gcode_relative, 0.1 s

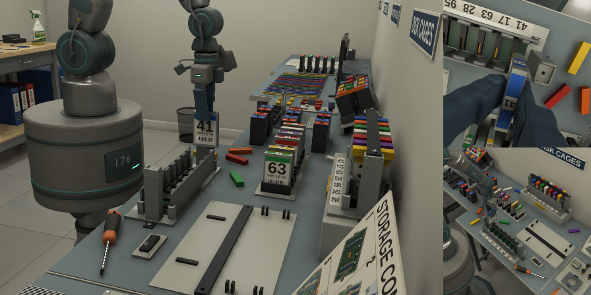R 377 101 1022, 1 1 -100, -26 96 1, 14. Base. Camera 1017 -831 1343, -50 79 -34, 84 54 2

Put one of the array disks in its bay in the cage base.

G91 G1 X-4.7 Y-3.1 Z-2.9 A0.0 B0.0 C0.0 S0.3
